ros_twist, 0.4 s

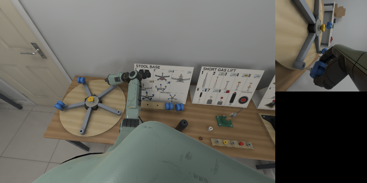R 554 -541 887, 63 -51 -58, 63 77 0, 41, tips 20 25 149, 31 85 150, 9 85 150, -14 52 68. Base. Head -61 54. Camera 67 -64 1625, 28 -51 -81, -87 -49 0

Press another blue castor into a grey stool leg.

twist: {linear: {x: 0.005, y: -0.003, z: -0.005}, angular: {x: -0.01, y: -0.01, z: 0.03}}
gripper: {position: 0.026}
thumb: {thumb_x: 0.000, thumb_y: 0.000, thumb_z: 0.000}
index: {index_x: 0.000, index_y: 0.000, index_z: 0.000}
middle: {middle_x: 0.000, middle_y: 0.000, middle_z: 0.000}
ring: {ring_x: 0.000, ring_y: 0.000, ring_z: 0.000}
cmd_vel: {linear: {x: 0.000, y: 0.000}, angular: {z: 0.000}}
head: {pan: 0.00, tilt: 0.00}
